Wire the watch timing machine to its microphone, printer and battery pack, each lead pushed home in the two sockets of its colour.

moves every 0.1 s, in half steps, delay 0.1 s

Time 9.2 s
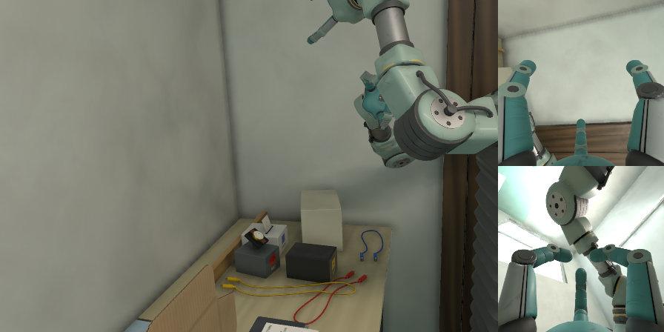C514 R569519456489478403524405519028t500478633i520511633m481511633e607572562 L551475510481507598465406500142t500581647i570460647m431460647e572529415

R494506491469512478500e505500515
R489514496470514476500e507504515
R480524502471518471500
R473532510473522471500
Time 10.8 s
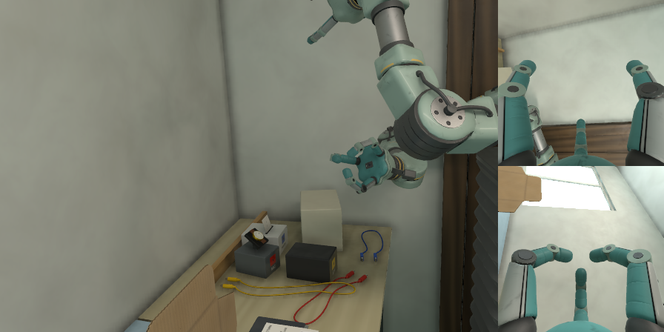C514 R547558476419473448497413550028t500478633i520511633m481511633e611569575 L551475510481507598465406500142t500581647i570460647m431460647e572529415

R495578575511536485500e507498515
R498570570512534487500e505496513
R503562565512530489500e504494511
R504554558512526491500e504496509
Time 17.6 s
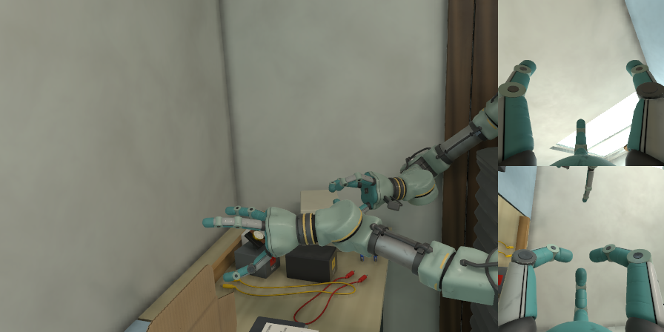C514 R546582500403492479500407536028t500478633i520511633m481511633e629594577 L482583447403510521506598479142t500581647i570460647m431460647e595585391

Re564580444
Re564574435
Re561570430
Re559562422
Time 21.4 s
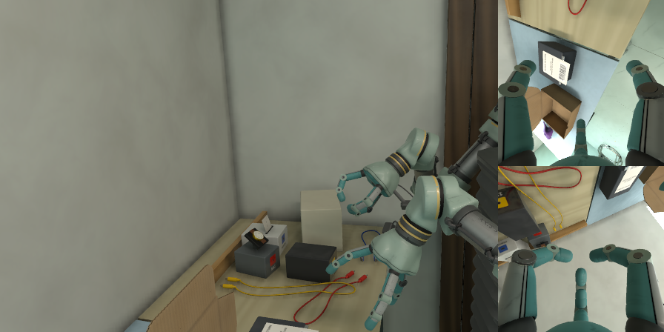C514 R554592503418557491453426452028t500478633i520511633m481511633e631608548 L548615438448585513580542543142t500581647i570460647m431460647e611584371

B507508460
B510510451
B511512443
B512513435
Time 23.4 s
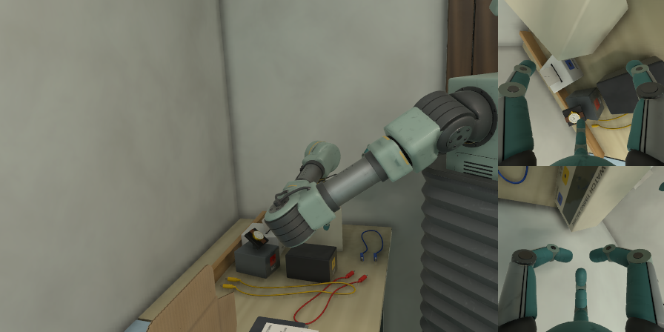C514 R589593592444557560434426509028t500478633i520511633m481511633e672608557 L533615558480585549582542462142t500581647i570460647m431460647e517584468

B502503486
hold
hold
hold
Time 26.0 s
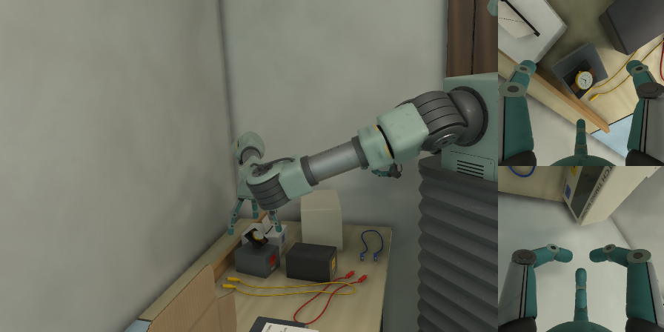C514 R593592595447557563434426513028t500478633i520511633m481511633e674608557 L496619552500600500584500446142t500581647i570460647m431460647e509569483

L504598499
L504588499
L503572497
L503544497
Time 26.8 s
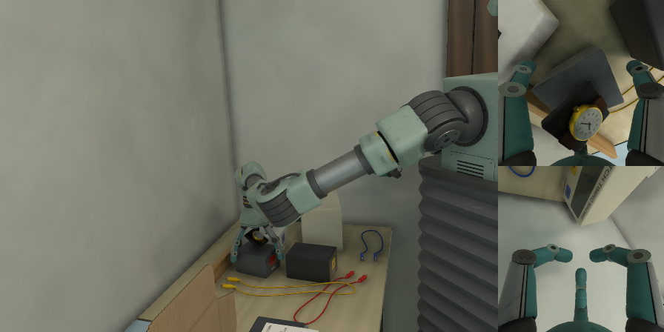C514 R593592595447557563434426512028t500478633i520511633m481511633e674608557 L496641551500600500584500446142t500581647i570460647m431460647e513579483

hold
Lt500495500i496502500m504503500
hold
Lt500495500m504502500
Lt500497500i497502500m504502500
Lt500497500i497502500m504502500
Li497502500m504502500
Lt500497500i497502500m504502500
Lt500497500i497502500m504502500
Lt500497500i497502500m504502500
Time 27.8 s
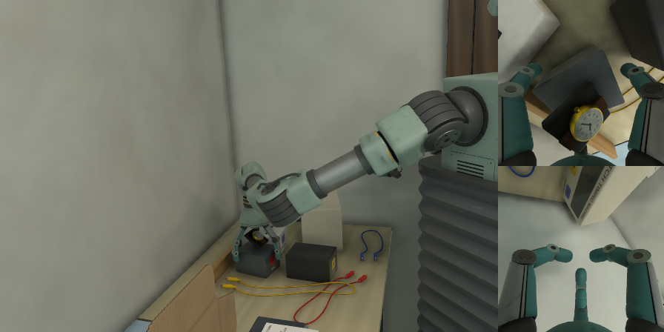C514 R593592595447557563434426512028t500478633i520511633m481511633e674608556 L496641552500600500584500446126t500572647i562464647m440465647e514579483

Lt500497500i497502500m504502500
Lt500497500i497502500m504502500
Lt500497500i497501500m504502500
Lt500497500i497502500m504503500
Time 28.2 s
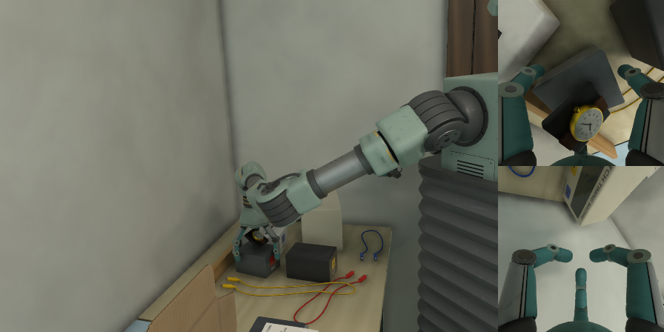C514 R593592595447557563434426512028t500478633i520511633m481511633e674608557 L496641552500600500584500446117t500568647i558466647m444467647e514579483

Lt500497500i497502500m504503500
Lt500497500i497502500m504503500
Lt500497500i497502500m504502500
Lt500496500i497502500m500499500
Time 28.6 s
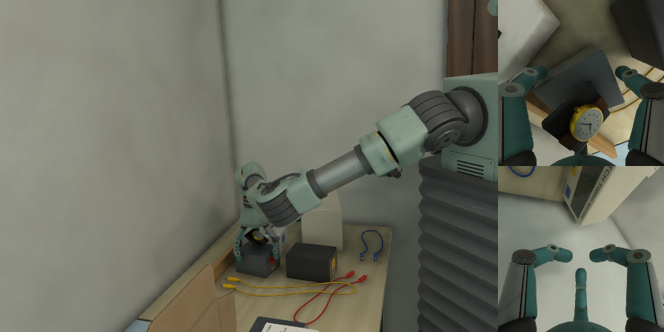C514 R593592595447557563434426512028t500478633i520511633m481511633e674608557 L496641552500600500584500446109t500564647i555468647m448470647e514579483

Lt500496500i497502500m500499500
Lt500496500i497502500
Lt500501500i496502500
Lt500496500i494503500m507505500
Lt500485500i481511499m521512499
L502496498t500475498i469518496m532519495
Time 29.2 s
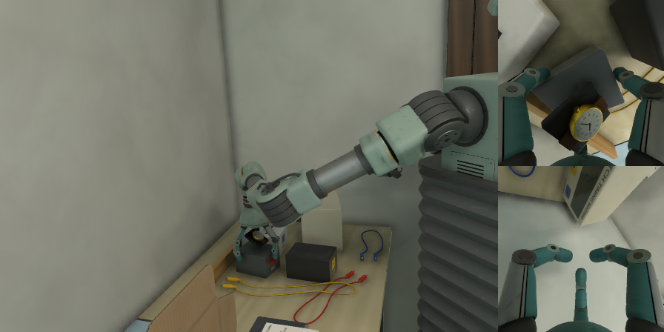C514 R593592595447557563434426513028t500478633i520511633m481511633e674608557 L496641552500600500584500446104t500561647i552470647m448470647e514579483

Lt500474497i466519494m534519493
hold
Li467517494
Lm533518494
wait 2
L502492500
L502488500500502500500
L502486500500508500500
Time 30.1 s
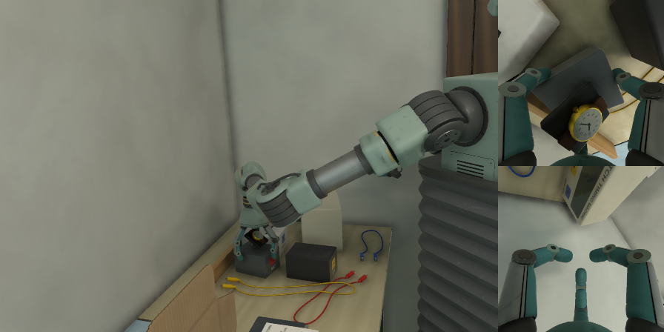C514 R593592595447557563434426513028t500478633i520511633m481511633e674608557 L496641552500600500584500446099t500558647i551472647m451472647e514579483

L500484498500518502500
L498484498500526502500
L498486498500534502500m533517494
L498488500500538500500
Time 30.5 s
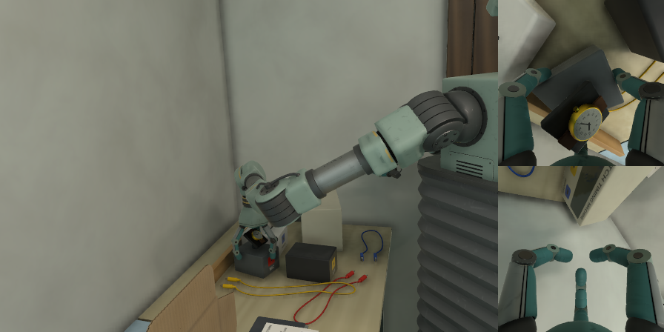C514 R593592596447557563434426513028t500478633i520511633m481511633e674608556 L495640551500600500579500438099t500558647i550472647m451472647e513579483

L496488501500542500500e506506511
L496490501500542500500
L496490499500540500500
L498492498500536500500t500481498i465514494m535514493
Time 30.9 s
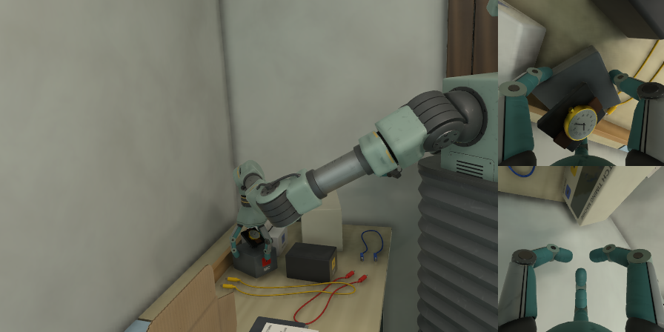C514 R593593595447557563434426513028t500478633i520511633m481511633e674608556 L494640552500600499563500422093t500553647i550476647m450476647e514579484

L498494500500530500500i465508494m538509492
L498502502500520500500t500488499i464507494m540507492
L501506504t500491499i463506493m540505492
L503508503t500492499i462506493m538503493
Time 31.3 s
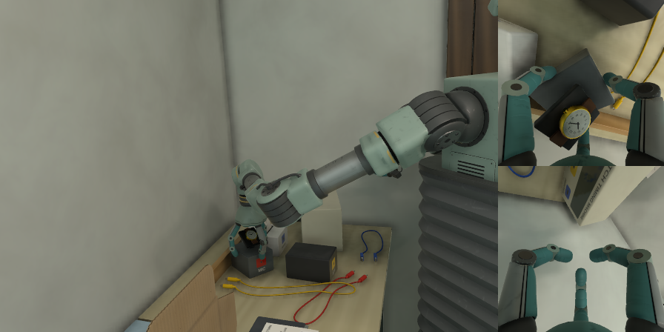C514 R593592595447557563434426512028t500478633i520511633m481511633e674608557 L493639551500600500550500413086t500545646i549479647m449479647e514579484

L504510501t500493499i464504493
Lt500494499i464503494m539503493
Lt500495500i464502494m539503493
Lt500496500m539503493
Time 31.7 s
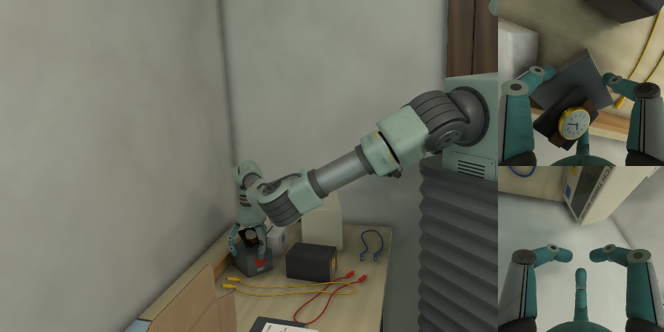C514 R593592595447557563434426512028t500478633i520511633m481511633e674608557 L493639552500600500549500413086t500545646i549479647m450478647e514580484

Lt500497500i464502494m539503493
Lt500498500i463502494m539503493
Lt500499500i463501494
Li480503499m520504499
L507508496t500500499i500501500m500501500
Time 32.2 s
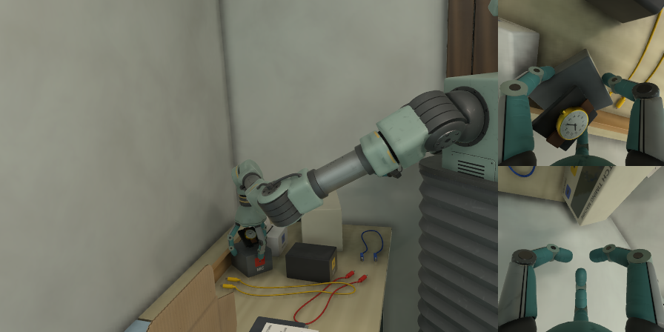C514 R593592595447557563434426512028t500478633i520511633m481511633e674608557 L493639552499600500549501413087t500544646i550477647m450476647e514580484

L507506496t500502500i501500500m499500500
Lt500503500i502499500m498499500
L505502497t500504500i502498500m498498500
L505494497500500500500t500512500i506494500m495495500
L505478497t500520500i512489500m487488500
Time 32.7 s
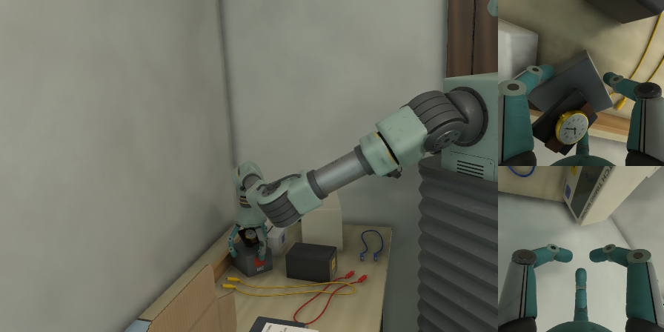C514 R593592596447557563434426513028t500478633i520511633m481511633e674608557 L493640552500600500549500413092t500547646i552477646m447475646e514580484

L503452497t500524501i517485500m483485500
L503428497t500524500i514488500
L502406498t500517500i508492500
L502398498i501498500m499499500
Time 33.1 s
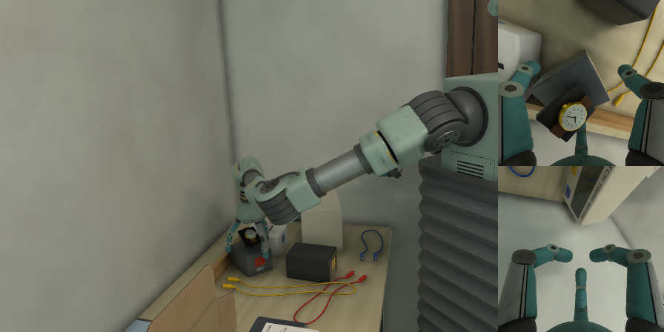C514 R593592595447557563434426513028t500478633i520511633m481511633e674608557 L493635552500600500549500413138t500573647i569462647m431461647e513577483

L502400498t500502500m501500500
L504422499i499500500
L504450499
hold
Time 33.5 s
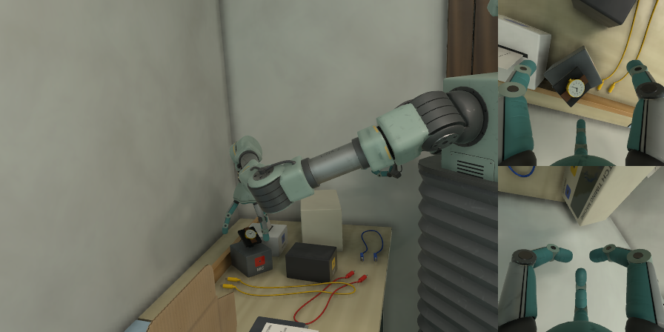C514 R593592595447557563434426512028t500478633i520511633m481511633e674608557 L493622552500600500549500413142t500581647i570460647m430460647e509569483

hold
L502496498
hold
L502496502500498500500
L508484517500492500500
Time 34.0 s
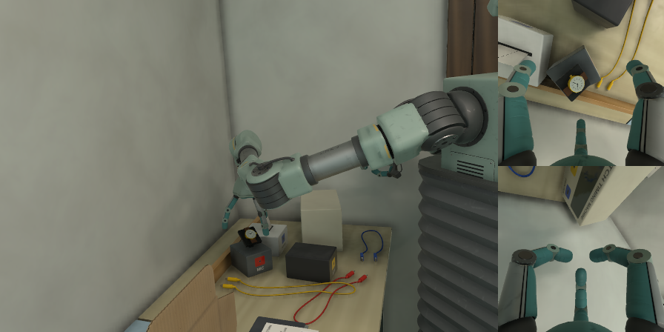C514 R593592596447557563434426513028t500478633i520511633m481511633e674608557 L493618552500600500549500413142t500581647i570460647m430460646e508568483

L515474540500482500500
L524480573500462500500
L532492602500442500500e538504611
L535504617500428500500
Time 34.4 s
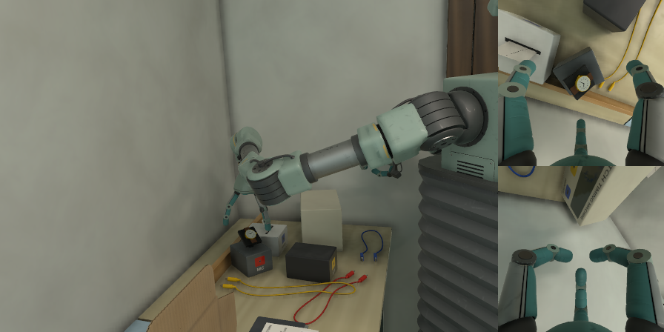C514 R593592595447557563434426512028t500478633i520511633m481511633e674608557 L494615557500600500556500417142t500581647i570460647m430460646e509567489

L536510623500422500500
L535510617500426502500
L533512606500436502500
L527520578502456502500
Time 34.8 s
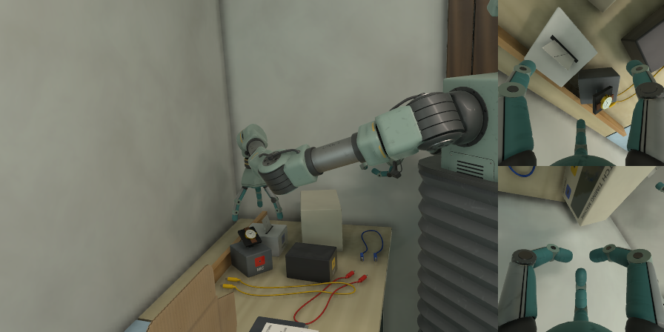C514 R593593596447557563434426513028t500478633i520511633m481511633e674608557 L499617576501600499584499446142t500581647i570460647m430460646e517567509

L519528551502474502500
L511526524
hold
L504502501
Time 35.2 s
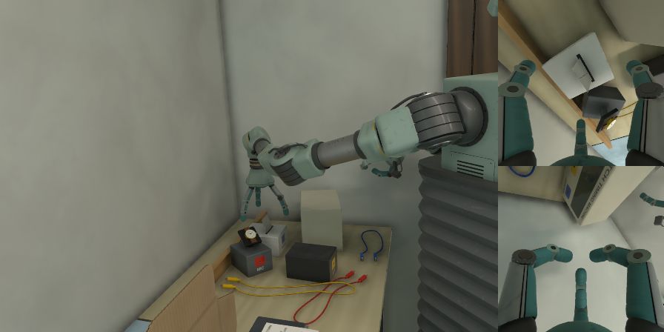C514 R593592596447557563434426513028t500478633i520511633m481511633e674608556 L502621587501600500593499464142t500581647i570460647m430460646e525566520

hold
hold
hold
hold
L503524497
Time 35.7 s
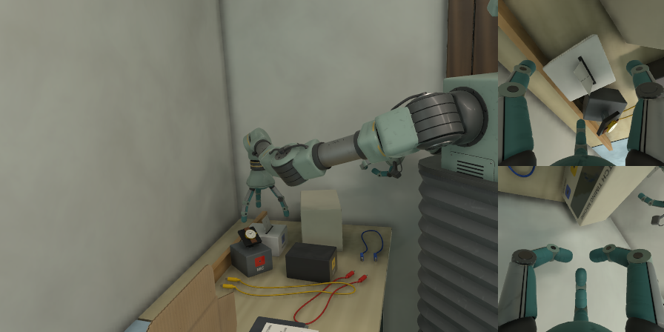C514 R593592595447557563434426513028t500478633i520511633m481511633e674608556 L503622588500600500594500465142t500581647i570460647m430460646e525566520

L503552497
L503576497
L503580497
L503572497
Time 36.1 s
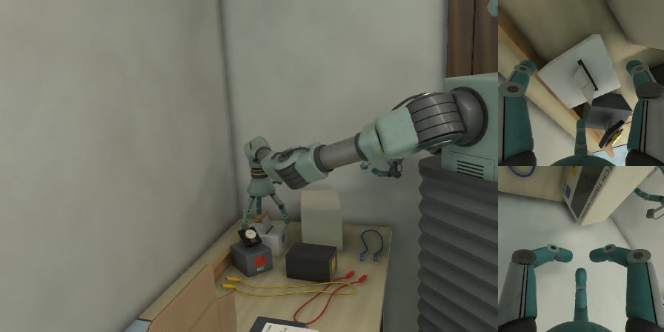C514 R593592595447557563434426512028t500478633i520511633m481511633e674608556 L503630588501600500594500465142t500581647i570460647m430460646e527569521

L503560497
L503538497
hold
hold
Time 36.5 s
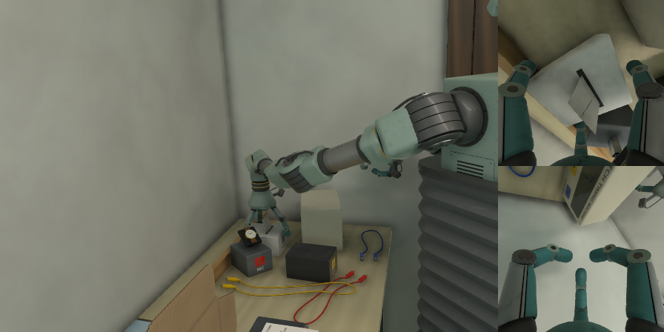C514 R593592596447557563434426513028t500478633i520511633m481511633e674608556 L503640588500600500594500465142t500581647i570460647m430460646e530572523

hold
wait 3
L505496495
hold
L505496495
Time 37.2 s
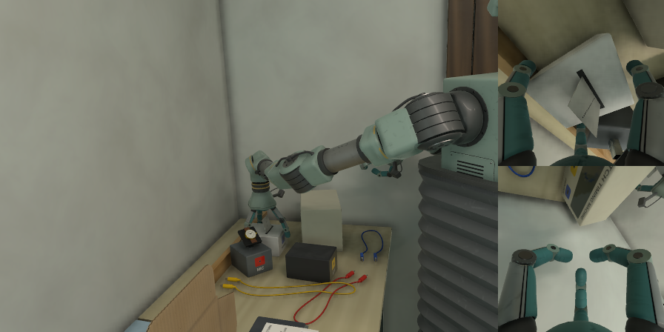C514 R593592595447557563434426513028t500478633i520511633m481511633e674608556 L503641588500600500594500465142t500581647i570460647m430460646e530572523

L505494497
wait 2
Lt500496500i497502500m504502500
Lt500495500i496502500m505503500
Li496502500
Lt500497500i496502500m504503500
Lt500497500i496502500m504503500
Li497502500m504502500
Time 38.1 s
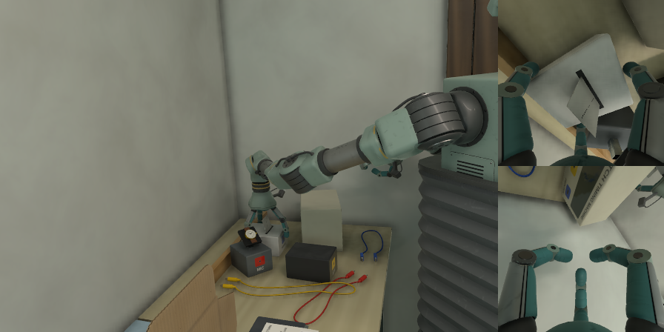C514 R593592595447557563434426513028t500478633i520511633m481511633e674608556 L503641588500600500594500465134t500576647i565462647m436463647e530573523

Lt500497500i497502500m504502500
Lt500497500i501500500m504502500
Lt500497500m500499500
Lt500501500i498501500m502501500
Lt500491502i485508503m515508502
Lt500480502i471516502m529517501
Lt500472501i463521499m537521498
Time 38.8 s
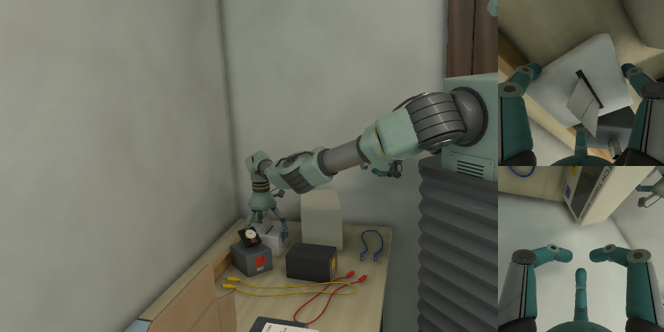C514 R593592595447557563434426512028t500478633i520511633m481511633e674608556 L503641588500600500594500465126t500571647i562464647m440466646e530573523

Li463520499
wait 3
L503492497m537519498
L503490497
L507488496500506500500
L511486496500512500500
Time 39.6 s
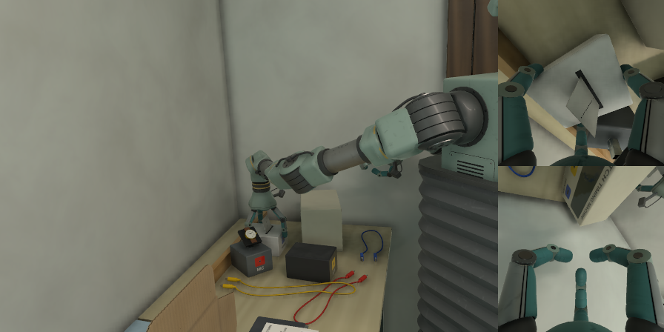C514 R593592595447557563434426513028t500478633i520511633m481511633e674608556 L503641588500600500594500465121t500569647i561466647m441467647e530573522

L517486494500522500500
L522486495500526500500
L525488495500530500500
L525488495500532500500
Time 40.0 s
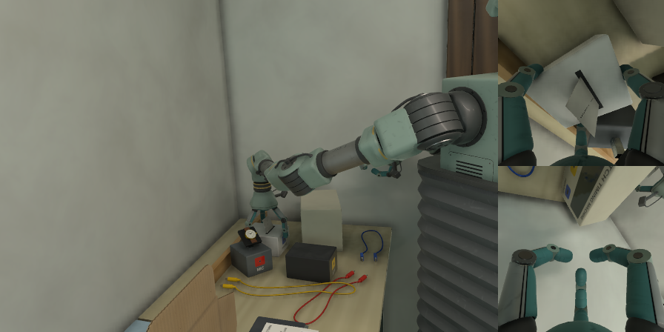C514 R593593596447557563434426513028t500478633i520511633m481511633e674608556 L504640587500600500590500456121t500569647i561465647m441467647e529574521

L523488495500534500500
L519488494500532500500
L513490495500528500500
L509486496500524500500
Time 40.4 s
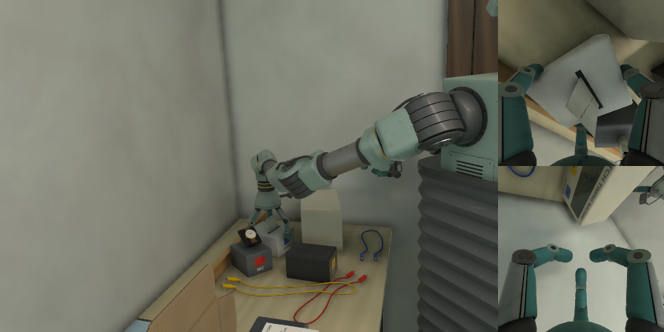C514 R593592596447557563434426513028t500478633i520511633m481511633e674608556 L508640587500600500581500441121t500569647i561466647m441467647e529575519

L506488499
L506492499i464519499m538518498
L504496499
L505498497
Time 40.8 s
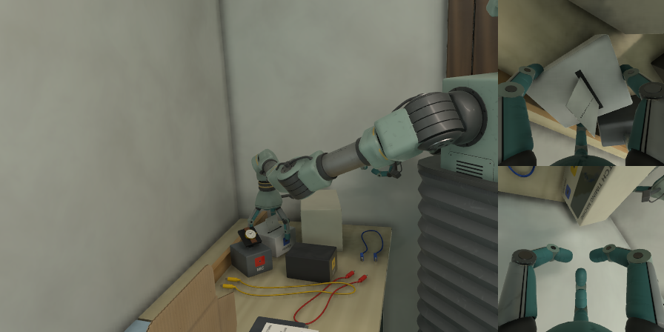C514 R593592596447557563434426513028t500478633i520511633m481511633e674608556 L508640587500600499574499433121t500569647i561465647m441467647e529575519

hold
L503494497
hold
hold
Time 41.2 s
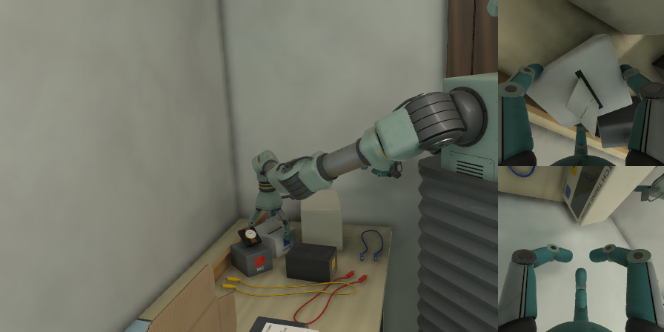C514 R593592595447557563434426512028t500478633i520511633m481511633e674608556 L508641587500600500574500433121t500569647i561466647m441466647e529576519

hold
L503498497t500487501i481509502m519509501
L503496497t500500501i500500501m500500501
Lt500501500i501499500m499499500
Lt500502500i502499500m498499500
L503494497t500503500i502499500m498499500
L503486497t500509500i507496500m493496500
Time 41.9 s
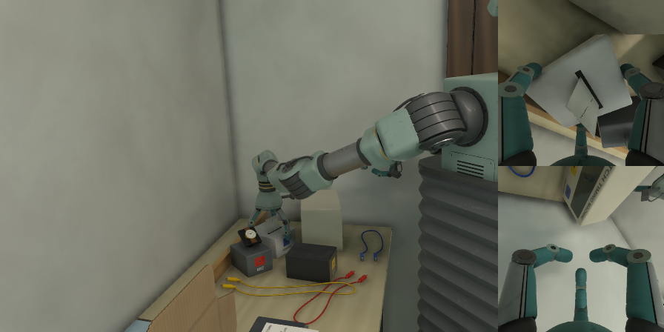C514 R593592595447557563434426513028t500478633i520511633m481511633e674608556 L508640587500600500574500433127t500571647i563464647m438465647e529576519

L503464497t500509499i507496500m491494500
L503440497i504497500m494496500
L503418497
L503408497
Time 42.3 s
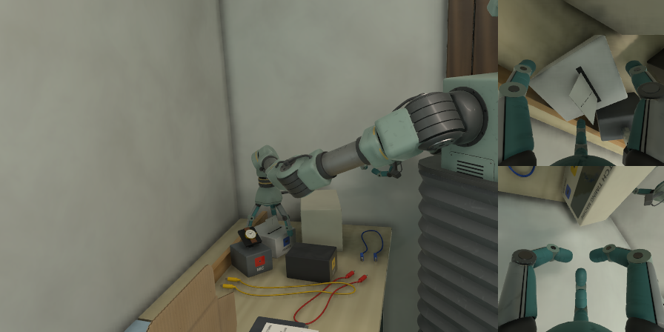C514 R593592596447557563434426513028t500478633i520511633m481511633e674608556 L508635587500600500574500433142t500580647i570460647m430460647e528574519

L503412495
L503426497
L503452497
L502474498
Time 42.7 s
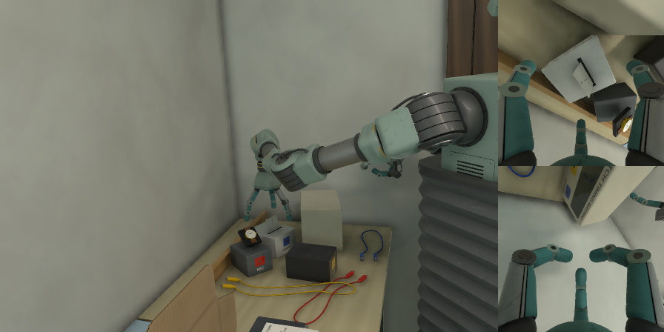C514 R593592595447557563434426512028t500478633i520511633m481511633e674608556 L508622587500600500574500433142t500581646i570460647m430460647e525569518

hold
hold
hold
R505494474501496494500t500504500i496498500m503498500
R505496448501488485500t500503499i496498498m504498498
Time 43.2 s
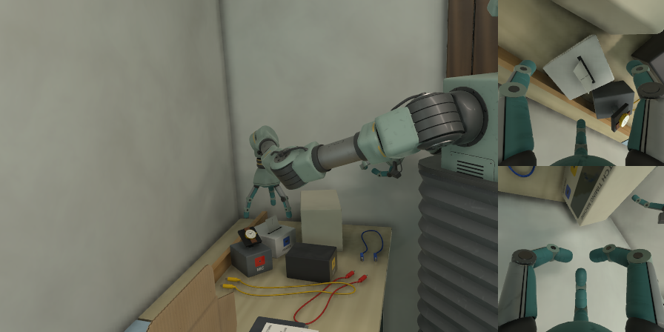C514 R593592596447557563434426513028t500478633i520511633m481511633e674608556 L508621587500600500574499433142t500581646i570460647m430460647e524568518

R508512412507474476500t500510494i486492491m514492491
R507534390514460468500t500502499i496498498m504498498
R507556380526448466500t500508495i489494493m511494493e549518492
R504570383532440467500t500497503i505503505m494503505
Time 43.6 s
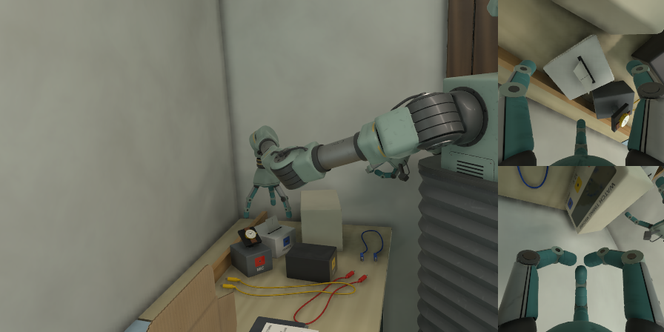C514 R593594585447561559426433503009t500485629i510506628m490506628e672611552 L508621587501600500574499433142t500581646i570460647m430460647e524568518

R498578396531436465500
R491580410526434458500
R482574426512438450500 L503496497
R479568439500442443500
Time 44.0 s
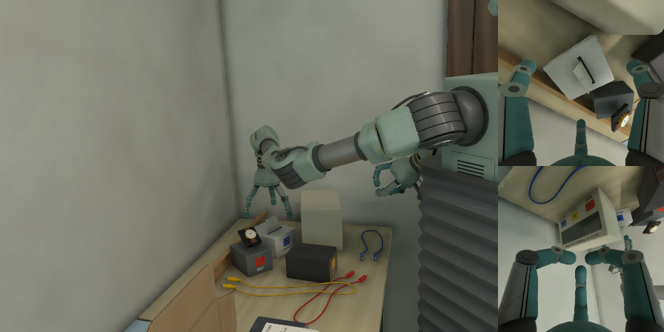C514 R593606567441563550420451466017t500483632i514508632m486508632e681611554 L508621587500600500574499433142t500581646i570460647m430460647e524568519

R477560450487446439500e442462533
R477556458480448437500
R476554466474450436500
R474556473471450439500
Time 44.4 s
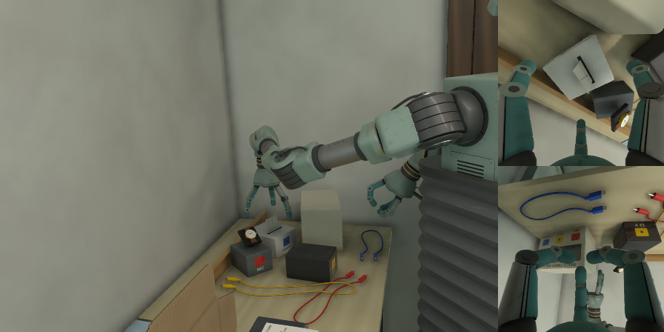C514 R589618558451582531423476441019t500482632i515509633m484509633e674607558 L508621587501600500574499433142t500581646i570460647m430460647e524568518

R466562483466448444500
R458568495465446448500e420460499
R451572510465446458500e416472479
R450574523469450468500
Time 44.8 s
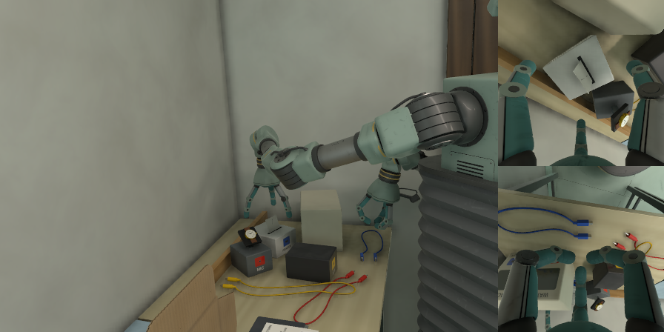C514 R584629554476597505436489424019t500482632i515509633m484509633e662598562 L508621587500600500574499433142t500581646i570460647m430460647e524568518

R460572523477462480500
R473564518485476489500
R488544511
hold
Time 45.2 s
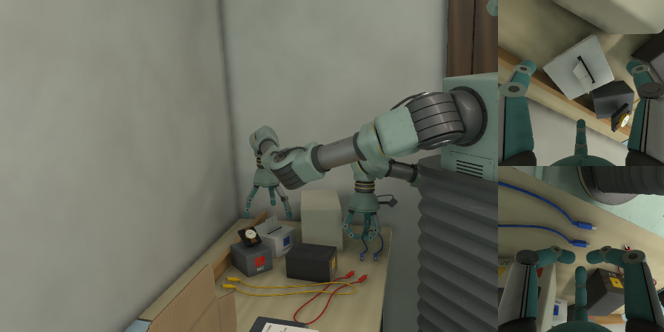C514 R577641557493599487454485413019t500482632i515509633m484509633e651596557 L508621587500600500574499433142t500581646i570460647m430460647e524568518

R502506502500498502500
hold
hold
hold
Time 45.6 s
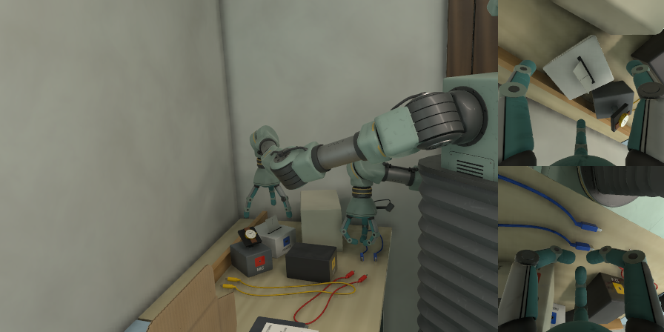C514 R577644558493599486456484412019t500482632i515509633m484509633e650596556 L508621587500600500574499433142t500581646i570460647m430460647e524568518

Rt500512506
Rt500518501
Rt500524490
Rt500527480
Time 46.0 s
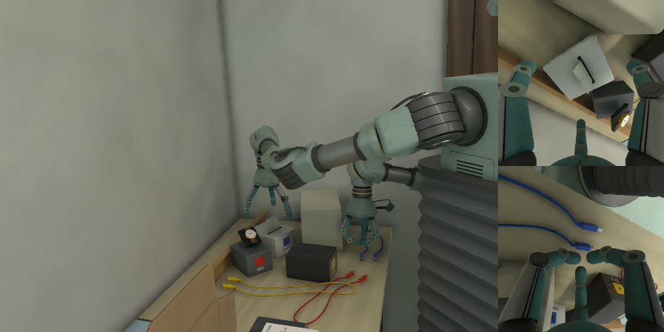C514 R577644558493599486456484412011t500495635i515509633m484509633e650596556 L508621587500600500574499433142t500581646i570460647m430460647e524568518

Rt500524477
Rt500521477
Rt500513484
hold
